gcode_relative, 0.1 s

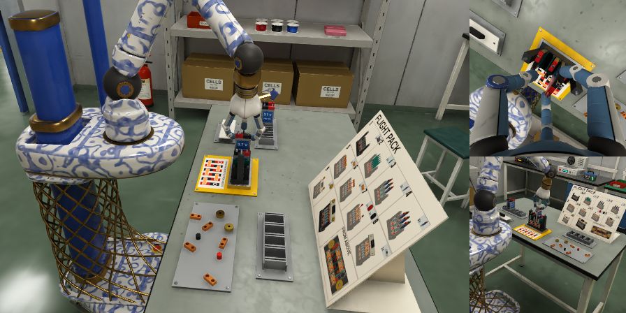R 432 -59 153, -1 26 -96, -2 -96 -26, 44, tips 0 -26 144, 29 13 146, -29 13 146. Base. Camera 439 -1007 658, -3 85 -53, 100 6 4

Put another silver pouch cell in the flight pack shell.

G91 G1 X-0.9 Y0.0 Z-10.5 A2.2 B0.4 C-0.5 S29.4
